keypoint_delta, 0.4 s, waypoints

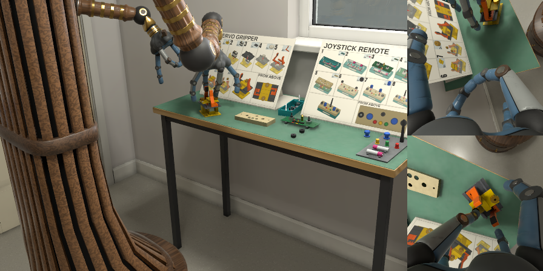R 18 548 1826, 0 100 0, -41 0 91, 72, tips 0 3 177, 95 0 179, 0 95 179, -94 0 179. L -129 481 2054, 57 79 -23, -38 0 -92, 0, tips 0 8 162, 131 0 169, 0 -8 162, -131 0 169. Base. Camera 629, -2 37 93, 100 6 0

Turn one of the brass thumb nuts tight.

R499494501477501488522501510t500497502i500500500m500499501r500500500 L501501501t500498499i500500500m500503498r500500500 B500500500
